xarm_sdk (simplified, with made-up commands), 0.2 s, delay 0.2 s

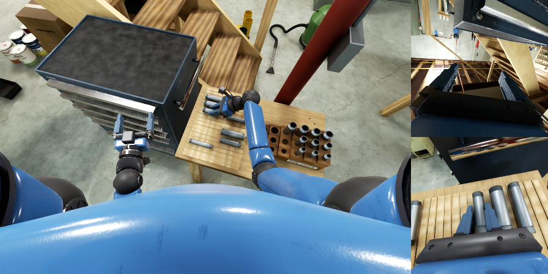R 568 -35 858, 20 68 -71, 96 -28 0, 26. L 398 244 1078, 99 9 -5, -9 100 0, 94. Base. Head 0 66. Camera 90 0 1601, 41 0 -91, 0 -100 0
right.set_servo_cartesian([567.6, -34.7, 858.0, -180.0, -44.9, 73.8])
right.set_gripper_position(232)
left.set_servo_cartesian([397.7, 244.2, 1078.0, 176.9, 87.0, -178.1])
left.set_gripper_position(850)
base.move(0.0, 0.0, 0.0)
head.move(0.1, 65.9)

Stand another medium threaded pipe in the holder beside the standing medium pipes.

right.set_servo_cartesian([541.4, -77.4, 906.5, -185.5, -30.8, 79.4])
right.set_gripper_position(139)
left.set_servo_cartesian([397.4, 244.2, 1078.2, 177.0, 87.0, -178.0])
